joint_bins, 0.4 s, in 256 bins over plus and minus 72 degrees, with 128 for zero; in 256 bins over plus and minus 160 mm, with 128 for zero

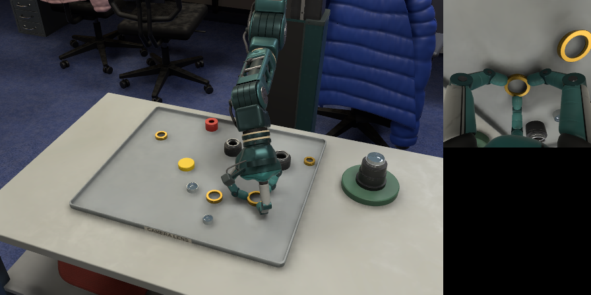R joints -8 30 60 21 -54 147, 595 101 1, 0 0 -100, -83 -56 0, 37, tips 0 -27 136, 24 14 135, -23 13 135. Torso joints 793. Base. Camera 1368 308 755, -75 -28 -60, -34 94 -1

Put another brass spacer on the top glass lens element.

126 125 144 127 116 131 38 128 128 128 128 128 128 128 128 128 128 128 128 128
